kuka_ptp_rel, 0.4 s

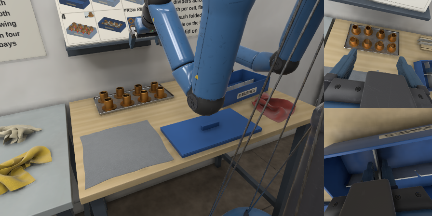R joints 5 6 92 0 -98 1, 472 -248 36, 0 -1 -100, -10 -100 1, 20. L joints -4 4 141 8 -97 -6, 515 156 338, 72 -19 -67, -25 -97 0, 94. Torso joints 797. Base. Camera -217 606 500, 72 -51 -47, -60 -80 -5

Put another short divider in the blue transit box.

R: PTP_REL {A1 0.32, A2 1.68, A3 8.60, A4 0.50, A5 -10.33, A6 -1.46}
L: PTP_REL {A1 -0.01, A2 0.05, A3 -0.05, A4 -0.01, A5 -0.01, A6 0.01}
